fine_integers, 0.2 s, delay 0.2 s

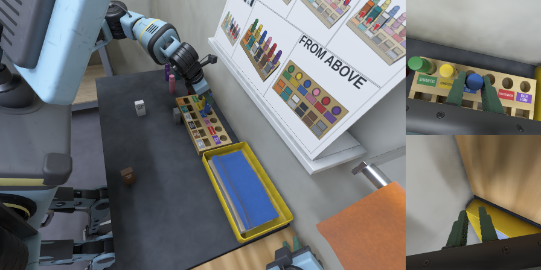R 656 -385 866, 62 49 -61, -71 0 -71, 20. L 632 158 911, 50 -1 -87, 0 -100 1, 26. Base. Camera 348 -407 1440, 29 58 -77, 93 -35 9
65592,-38533,86557,-17464,14053,-2381,1957,63243,15848,91149,30305,2,8069,2591,0,0,0

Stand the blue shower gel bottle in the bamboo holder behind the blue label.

65587,-38537,86560,-17462,14050,-2380,1957,64280,15835,90945,30305,13,8094,2113,1,20,0
